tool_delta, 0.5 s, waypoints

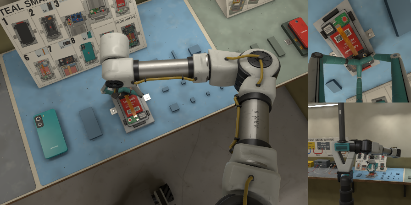R -112 995 418, 0 100 0, -81 0 59, 0, tips 0 -4 164, 4 2 165, -5 1 164. Base. Camera 993, -1 93 36, 100 1 0

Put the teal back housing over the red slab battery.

R565517439501499513526t500482504i515509503m486509503 B500500500
